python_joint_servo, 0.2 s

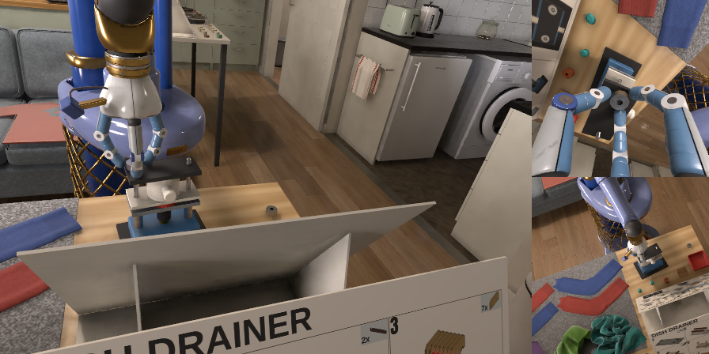R joints 50 24 34 102 -15 59 -172, 467 -173 970, -1 0 -100, -95 31 1, 30, tips 0 -23 146, 20 11 146, -20 11 146. Torso joints 503. Base. Camera 980 -381 1285, -61 61 -52, 65 75 12
arm.servo_j([0.867, 0.412, 0.587, 1.784, -0.268, 1.032, -3.006])
arm.gripper.move(0.030)
arm.move_thumb(0.000, -0.023, 0.146)
arm.move_index(0.020, 0.011, 0.146)
arm.move_middle(-0.020, 0.011, 0.146)
torso.move(0.503)
base.move(0.000, 0.000, 0.000)

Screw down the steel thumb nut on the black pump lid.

arm.servo_j([1.090, 0.499, 0.895, 1.785, -0.437, 1.073, -3.010])
arm.gripper.move(0.024)
arm.move_thumb(0.000, -0.019, 0.146)
arm.move_index(0.017, 0.010, 0.146)
arm.move_middle(-0.017, 0.009, 0.147)
